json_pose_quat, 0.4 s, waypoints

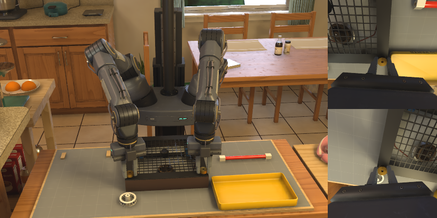R 622 -139 830, 0 0 -100, -35 94 0, 25. L 606 116 831, 0 0 -100, 0 100 0, 25. Base. Camera 1688 0 1592, -90 -1 -44, -1 100 -2
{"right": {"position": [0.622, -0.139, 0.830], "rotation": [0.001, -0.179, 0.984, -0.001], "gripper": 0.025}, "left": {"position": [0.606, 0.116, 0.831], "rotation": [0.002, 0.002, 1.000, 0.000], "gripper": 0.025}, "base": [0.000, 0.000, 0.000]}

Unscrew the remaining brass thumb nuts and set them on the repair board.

{"right": {"position": [0.622, -0.140, 0.830], "rotation": [-0.002, -0.602, 0.798, 0.001], "gripper": 0.000}, "left": {"position": [0.605, 0.115, 0.830], "rotation": [0.000, -0.444, 0.896, -0.001], "gripper": 0.000}}
